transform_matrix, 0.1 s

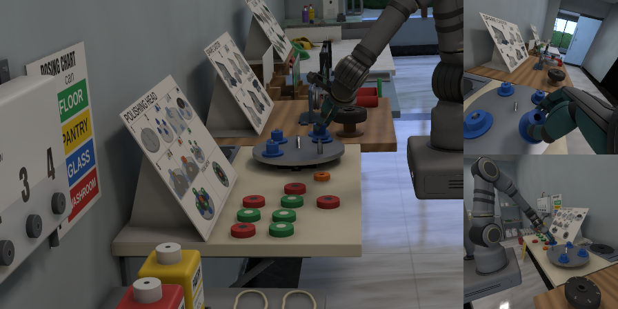R 395 18 110, 51 -13 -85, -24 -97 0, 25, tips 13 21 104, 18 58 105, 3 58 105. Base. Camera 309 1897 581, 16 -95 -27, -99 -15 -6
matrix: 0.824 -0.242 0.513 0.395 -0.206 -0.970 -0.127 0.018 0.528 -0.001 -0.849 0.110; gripper: 0.025; thumb: 0.013 0.021 0.104; index: 0.018 0.058 0.105; middle: 0.003 0.058 0.105
base: 0.000 0.000 0.000

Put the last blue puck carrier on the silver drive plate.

matrix: 0.860 -0.217 0.462 0.396 -0.187 -0.976 -0.110 0.018 0.474 0.008 -0.880 0.108; gripper: 0.010; thumb: 0.015 0.039 0.098; index: 0.018 0.046 0.102; middle: 0.004 0.052 0.103
